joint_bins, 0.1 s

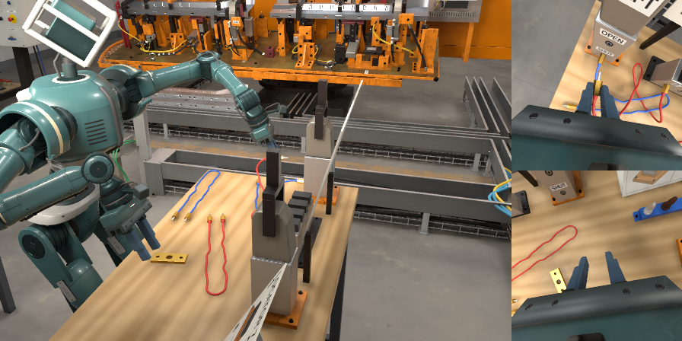R joints 32 74 -22 124 -113 86 -141, 439 -351 154, 45 0 -89, 0 -100 0, 32. L joints 105 50 -111 100 -107 67 -113, 563 268 132, 44 9 -89, 20 -98 0, 15. Torso joints 400. Base. Camera 922 -1084 739, -28 86 -43, 95 30 -2

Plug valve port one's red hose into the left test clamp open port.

128 128 128 128 128 128 128 74 125 127 129 118 134 121 109 0 128 128 128 128
